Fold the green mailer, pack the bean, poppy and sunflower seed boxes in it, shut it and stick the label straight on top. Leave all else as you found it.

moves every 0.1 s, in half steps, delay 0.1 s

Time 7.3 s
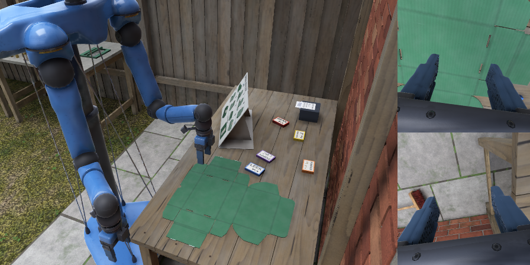C535 R421741421500600501541499591066e380695485 L496725524498600495542506591060e440690576

R567490594504498498492 L488528593497500504495
R568490596504498498500 L489528595
R569488598504500498494 L490528592503498501500
R569488598504500498500 L492524573502496499500
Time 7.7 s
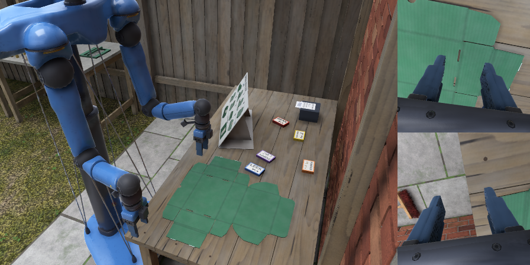C535 R435739441501600503540497592051e378696493 L493731545496600493541508591050e431694588

R569488598504500498500 L493518548501496497500
R568490596505500497500 L495510522
R566490592
R553492574
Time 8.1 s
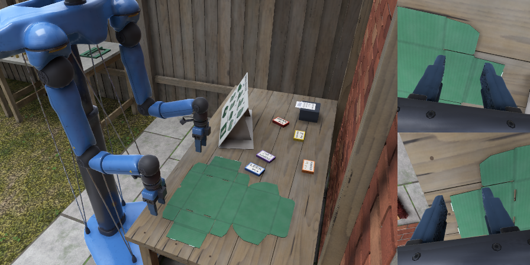C535 R450736463502600505540494592050e380696496 L492735554498600493539507592050e425696594

R537494551504498498500 L502498499
R520496526
R505498506502500499500
hold
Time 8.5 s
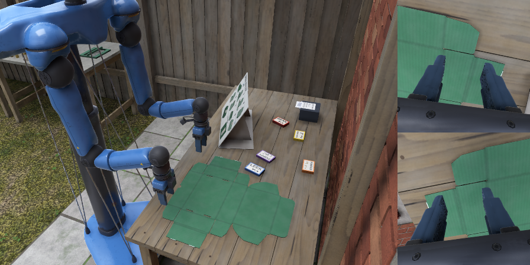C535 R457735473503600506539493592050e383695496 L492735554498600494540507592050e425696594

hold
R500500500 L500502500
R501510502e500510500 L500510500e500510500
R501526502e500528500 L500526500e500528500
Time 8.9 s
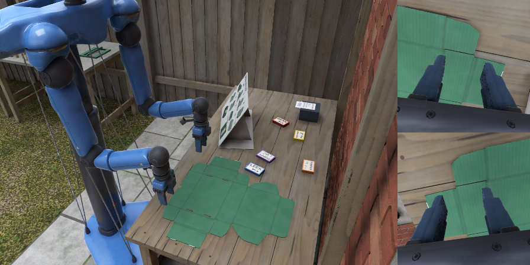C535 R457735472503600507539493592050e383695496 L492735554498600494540507592050e425696594

R500540500e500540500 L500540500e500540500
R499544498e500542500 L500544500e500542500
R499540498e500540500 L500540500e500540500
R500528500e502534499 L500528500e502534499
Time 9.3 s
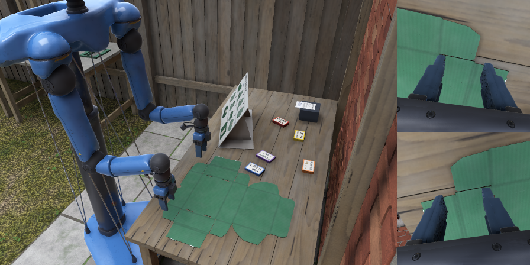C535 R457744472503600507539493592050e383703496 L492744554498600494540507592050e425703594

hold
hold
R500500500 L498500501
hold
